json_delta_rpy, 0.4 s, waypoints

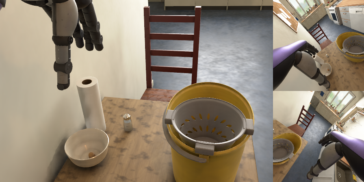R 651 126 1314, 0 0 -100, 100 0 0, 168, tips 26 -18 216, 37 182 218, 7 183 219, -22 184 213, -49 181 180. L 553 698 1270, 0 0 -100, -100 -1 0, 168, tips 26 19 216, 37 -182 218, 7 -183 219, -22 -184 213, -49 -181 180. Camera 3 391 1566, 80 24 -55, 24 -97 -8

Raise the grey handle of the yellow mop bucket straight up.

{"left": {"position": {"x": 10.2, "y": -6.7, "z": -14.3}, "rotation": {"roll": -1.0, "pitch": -3.1, "yaw": -2.8}, "grip": 0.90, "thumb": {"thumb_x": 0.0, "thumb_y": -13.4, "thumb_z": 1.1}, "index": {"index_x": 0.0, "index_y": 14.6, "index_z": 1.2}, "middle": {"middle_x": 0.0, "middle_y": 12.1, "middle_z": 0.0}, "ring": {"ring_x": 0.0, "ring_y": 12.2, "ring_z": 0.0}, "little": {"little_x": 0.1, "little_y": 8.6, "little_z": 4.3}}}
